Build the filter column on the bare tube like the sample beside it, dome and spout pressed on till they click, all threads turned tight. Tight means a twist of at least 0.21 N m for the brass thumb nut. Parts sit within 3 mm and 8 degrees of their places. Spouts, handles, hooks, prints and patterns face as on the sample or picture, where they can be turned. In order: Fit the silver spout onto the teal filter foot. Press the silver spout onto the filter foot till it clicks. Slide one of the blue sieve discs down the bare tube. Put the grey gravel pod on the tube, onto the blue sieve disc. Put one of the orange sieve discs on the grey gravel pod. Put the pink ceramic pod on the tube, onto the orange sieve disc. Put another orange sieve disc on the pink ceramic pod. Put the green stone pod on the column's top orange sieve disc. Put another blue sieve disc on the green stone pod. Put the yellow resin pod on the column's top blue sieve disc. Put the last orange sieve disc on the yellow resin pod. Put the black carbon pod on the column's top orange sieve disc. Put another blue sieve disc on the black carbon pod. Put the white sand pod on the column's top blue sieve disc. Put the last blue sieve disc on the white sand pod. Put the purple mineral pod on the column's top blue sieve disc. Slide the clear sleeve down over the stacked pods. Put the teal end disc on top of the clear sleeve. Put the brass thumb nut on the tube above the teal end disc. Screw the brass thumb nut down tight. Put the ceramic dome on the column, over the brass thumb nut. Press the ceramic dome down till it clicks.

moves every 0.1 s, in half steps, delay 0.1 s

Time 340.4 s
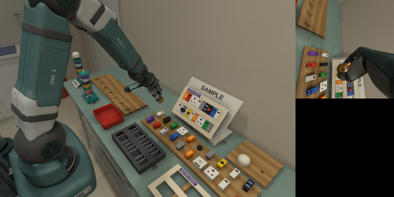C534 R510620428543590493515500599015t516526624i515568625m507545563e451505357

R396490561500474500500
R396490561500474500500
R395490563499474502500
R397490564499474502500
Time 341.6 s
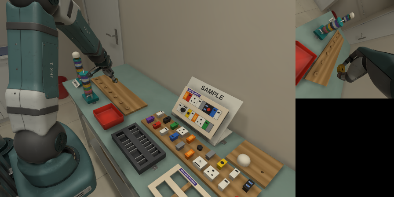C534 R450615467540590516463500593014t514527624i515568625m507545563e435506367

R400496567500480500500
R400496567500482500500t502509498
R402496568502482501500
R404496569502484501500
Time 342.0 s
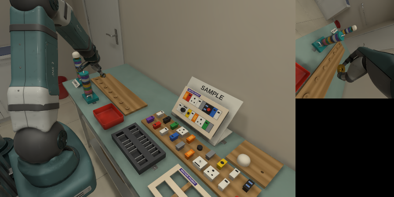C534 R431614481537591521450501587014t515526624i515568625m507545563e430511375

R406498569502484501500
R406498569500486500500
R406498569500486500500
R408498570502486501500
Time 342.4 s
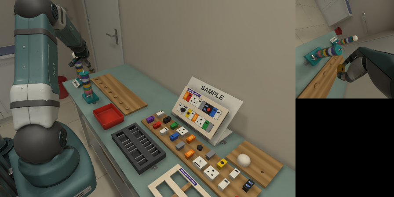C534 R412614496535591524441501581015t515526624i515568625m507545563e424518385

R415498568502488501500
R433500554502492501500
R454504536502494501500
R477502517
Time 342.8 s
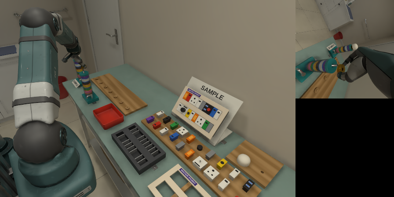C534 R397614509533591527435501576015t515526624i515568625m507545563e417528395

hold
hold
hold
hold
hold
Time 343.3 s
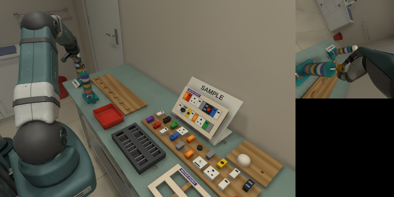C534 R395614511532590528434500575015t515526624i515568625m507545563e416531396

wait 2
R501506498
R501514496
R501520496
R501522498
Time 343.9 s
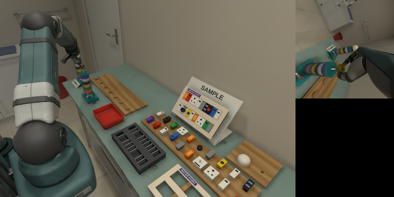C534 R395616510532590528434500575015t515526624i515568625m507545563e416531397

R500526500
R500526500
R502520501
R501512498
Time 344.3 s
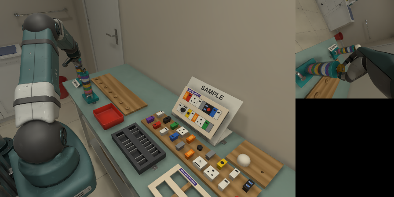C534 R395621510532590528434500575015t515526624i515568625m507545563e416533398

R501504498
hold
hold
R502500501493508506500
R503498503489518513500
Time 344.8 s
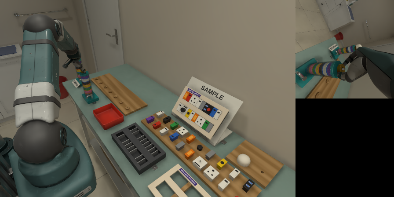C534 R395622510532590528434500575014t516527624i515568625m507545563e415534398

R503498503487524517500
R503498503487524519500
R503498503489526519500
R506500502489526519500
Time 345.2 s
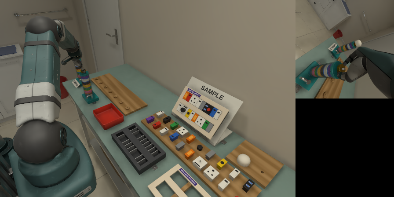C534 R395622510524596514448500586014t515527624i515568625m507545563e416536400

R506500502491526518500
R506500502491526518500
R506500502493528519500
R506500502495528519500
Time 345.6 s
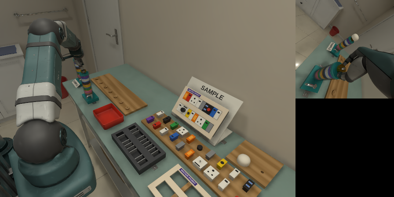C534 R395622510514599506463500593014t515527624i515568625m507545563e417537401

R504500500495526519500
R504500500496524516500t500507498i501493498
R504500501496514509500t500502500i500498500
R502500501499506504500t500499500i500501500
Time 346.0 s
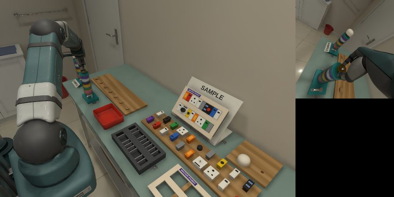C534 R395622511501600500483500599015t515526624i515568625m507545563e417537401

Rt500497500i500503500
Rt500496500i500504500
hold
Rt500497500m500499503
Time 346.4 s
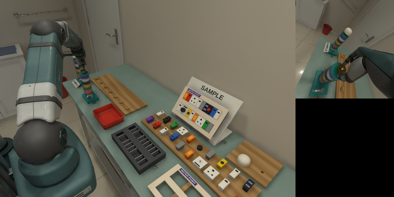C534 R396622511500600500484500599019t515524624i515571625m507545563e418538402

Ri500501500m500500506
Rm500500506
Rm499500506
Rm499499505
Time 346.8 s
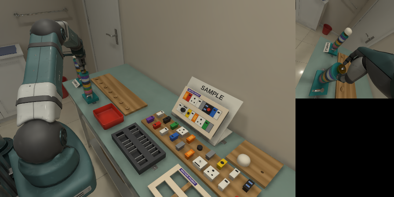C534 R396622511500600500484500599022t515521624i515573625m507544568e418538402

hold
Rm500500502
hold
Rt500496501i500505501m500500505
Rt500486502i501516502m499503521
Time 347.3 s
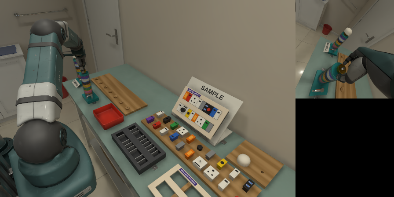C534 R396622511500600500484500599023t515521624i515573625m506543573e418538402

Rt500476501i504522501m498523543
Rt501473498i507524498m498556545
Rt501480497i506517497m500554528
Ri505510497m501541510
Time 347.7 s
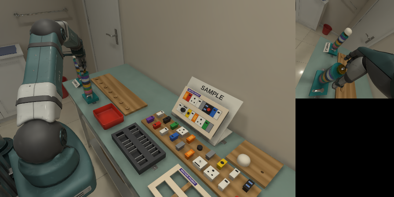C534 R396622511500600500484500599078t515495625i520600626m504575622e418538402

Rm502520500
Rm502508500
Rt500505501i501496500m501496499
R501502509t500509502i500497500m500496500
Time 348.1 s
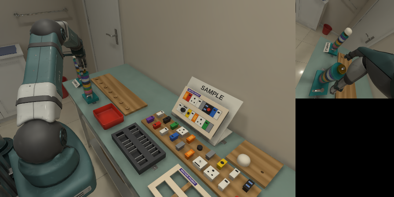C534 R396622511500600500484500599096t516489623i524601626m506604625e418538402

R499504519m500495500
R499504525m500495500
R497504525
R499502515i501504498
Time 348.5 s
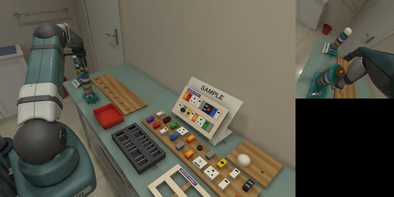C534 R395623514500600500484500599085t516496625i523595627m506598625e417541404

Rt500504500i500506498m500498500
Rt500521501i500497500m500490500
Rt500502499i500499498m500498500
Rt500508500i500501499m500494500
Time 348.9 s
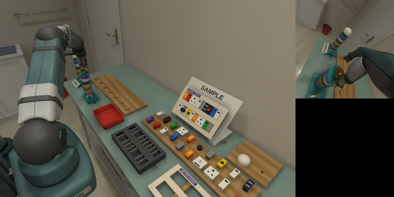C534 R395623516500600500484500599071t515506626i523592628m506591625e417543405

Rt501523499i500494501m500488499
Rt500494499i501501498m500503500
R497498503t500491499
R484500513500498500500t500488498
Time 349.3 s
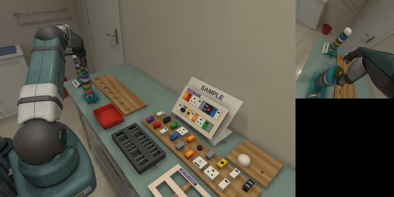C534 R395623515500600500484500599068t515506625i523590627m506588625e417543405

R472500517500496500500t500494499i500503499
R470498523500496500500t500499500
R475500531
R489502536t499505501
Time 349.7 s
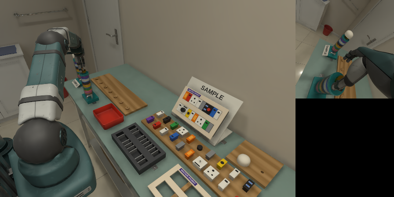C534 R390623519500600499482501598085t516494623i524594625m506594625e415548407

R505502538502502501500t498508501
R523500530502504501500t495510501
R534500517500504500500t491509501
R538502501501504498500t487507501
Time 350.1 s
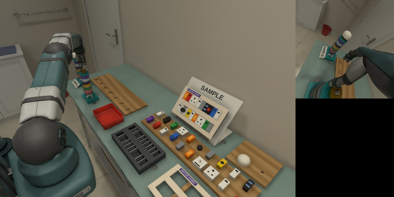C534 R391623526499600500484500599079t527500624i524594625m506594625e415559411

R536504484t484500500
R520502469t488494499
R504500461t493491498
R485500467500498500500t497491498
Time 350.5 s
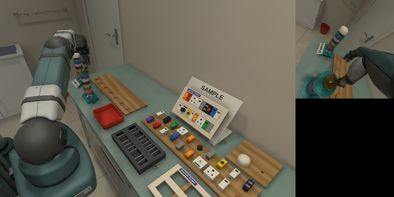C534 R398623523500600500486500599073t509507625i524594625m506594625e418553410

R471500474500496500500t502492499
R463500490500494500500t505494500
R462500505500494500500t509498501
R470500523t511501501
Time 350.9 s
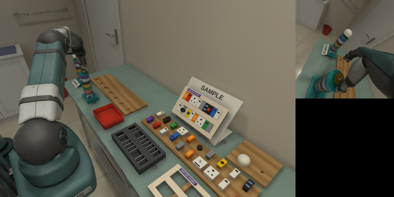C534 R392623518500600500482500598085t505494622i524594625m506594625e416547407

R484500537t510506502
R504502540500502500500t504508501
R524500533500504500500t500508501
R536500518500506500500t496508501
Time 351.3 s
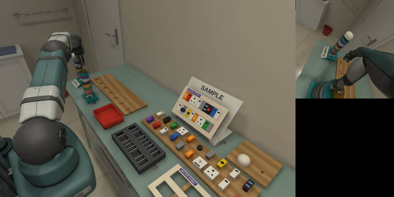C534 R390623525500600500482501598084t523495624i524594625m506594625e414557410

R541500505t491507501
R538502489501504498500t486503501
R529506473t483495500
R508506462t486488499
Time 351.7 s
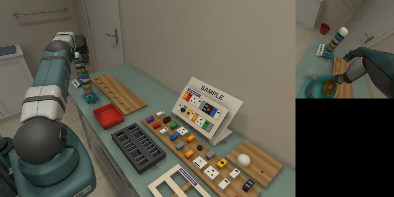C534 R397623525500600500486500599066t521514625i524594625m506594625e417557411

R487504461500496500500t491484498
R470500472500494500500t497486498
R461500485500494500500t503489499
R460500504500494500500t507494500
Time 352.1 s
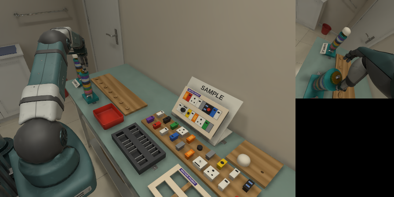C534 R394623519500600500484500599083t505497623i524594625m506594625e417548407

R469500520t509499501
R484500532t509503501
R501500539t505507501
R522500534502504501500t501509501
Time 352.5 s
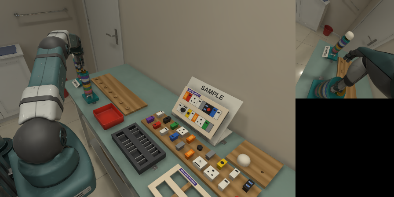C534 R389623523500600499482501598088t520492623i524594625m506594625e414557410

R534500523502506501500t496509501
R540502507t491508501
R540504491501502498500t489505501
R531506473t486497501
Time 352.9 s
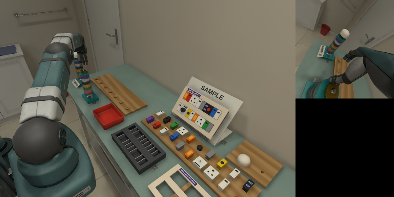C534 R395623526500600500485500599071t527508625i524594625m506594625e416559411

R512506462t484490499
R489506460t487484498
R471502468500496500500t494484498
R463500484500494500500t500487498
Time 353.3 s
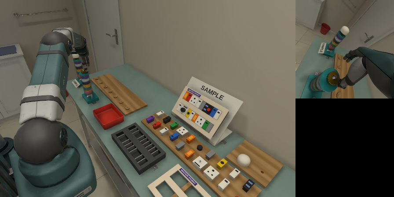C534 R396624519500600500485500599079t505500623i524594625m506594625e417548407

R460500500500494500500t505492500
R468502518t508498501
R480500531t509503502
R499500536t508508502
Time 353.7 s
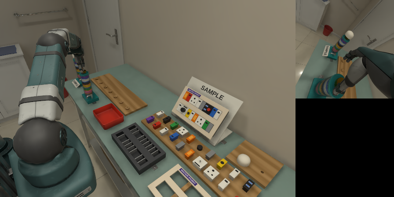C534 R389624520500600500482500598092t511488622i524594625m506594625e415550408

R518502537500502500500t503511502
R533502525500504500500t498512502
R541502511500506500500t492511501
R539502493t486509501
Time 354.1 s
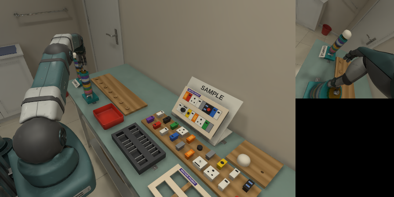C534 R392623526500600499484501599083t531496624i524594625m506594625e415560411

R536504479503502499500
R525506467t480494500
R509504459t484486499
R493500455501496498500t490485498
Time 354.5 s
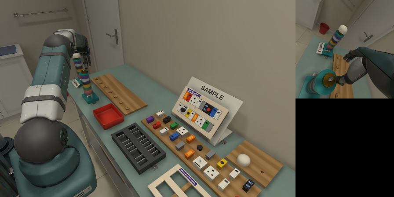C534 R399624522500600500487500599070t513509625i524594625m506594625e418552409

R489500455t500492499
R492500471498498499500t506497500
R496498488t507500501
hold
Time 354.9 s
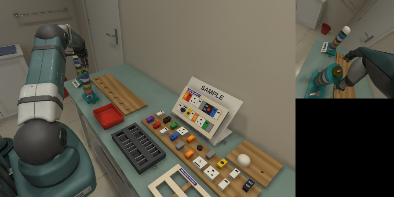C534 R397623515500600500485500599081t512499624i524594625m506594625e418542404

hold
R483500511500498500500t501500500
R464500521500496500500
R460502528500494500500
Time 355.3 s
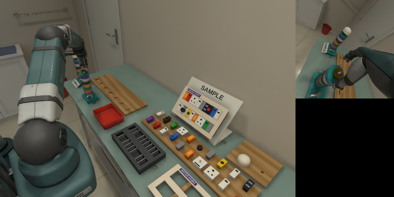C534 R394623517500600500483500599080t515499624i524594625m506594625e416545406

R469502527
R482498530
R494498534t499506501
R508500535t497507501
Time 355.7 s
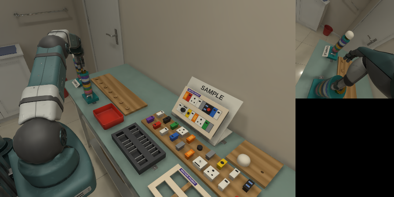C534 R389624522500600499482501598085t519494624i524594625m506594625e415552409

R524500528502504501500t494508501
R534500517502504501500t491507501
R539502504500504500500t486506500
R538504491501502498500t485501500
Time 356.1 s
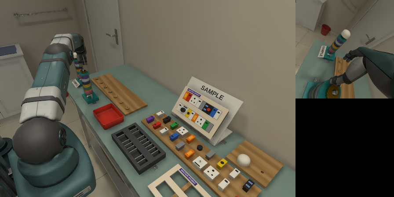C534 R394623526499600500485500599073t528506625i524594625m506594625e416560412

R534504477501502498500t482496499
R518498464t487491498
R501496462501498498500t493493499
R494498459t502496500
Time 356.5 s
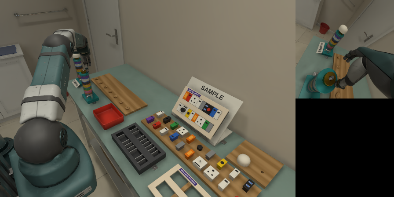C534 R399623521500600500487500599077t509503624i524594625m506594625e419551409

R490500458500498500500t507498500
R492498469500498500500
hold
hold
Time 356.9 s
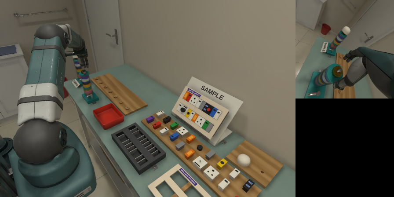C534 R397623515500600501485499599079t514500624i524594625m506594625e418542404

R502502501
R501500498t501508500i500493500m500494500
R498500495502490494500t501514500i500487500m500488500
R495500492505480487500t501514500i500488500m500488500
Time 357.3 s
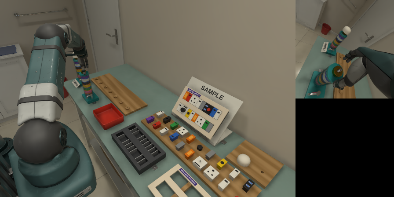C534 R397623515500600500484500599072t515504624i524590625m506591625e418542404

R493500489506474483500t500513500i500488500m500488500
R492498488507472481500t500500501i500499500m500499500
R492500488505472481500t500508500i500496500m500496499
R492500488507474481500t500502500i500495500m500495500
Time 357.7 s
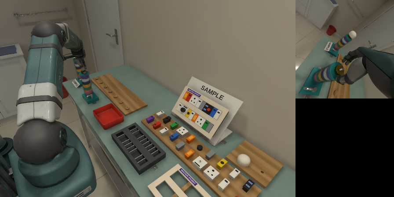C534 R396624512514599507464499593050t515515625i524579625m506580625e417539402

R494500487506474483500t500504500i500495500m500495500
R494500487506476483500t500498500i500497500m500496500
Rt501513498i499494499m500495499
R497502497501494496500t500501500i500499500m501500500
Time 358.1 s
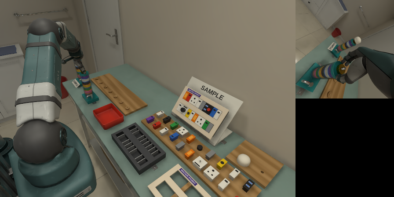C534 R395624511523596513450500587041t515518624i524574625m506575625e416537401

Rt500508499i500496500m500497500
Rt500501500i500498500m500499500
Rt500503500i500496500m500497500
R502500501496506505500
R504500501493516512500
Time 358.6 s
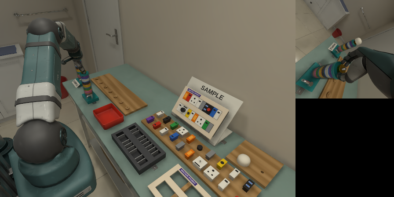C534 R395624511523596514449500586032t516524624i523572625m506572625e416537401

R505500504492524516500i500497499
R506502502491526518500
R506502502491528518500t500506499i499495499m500497499
R504502501493528519500t501507499
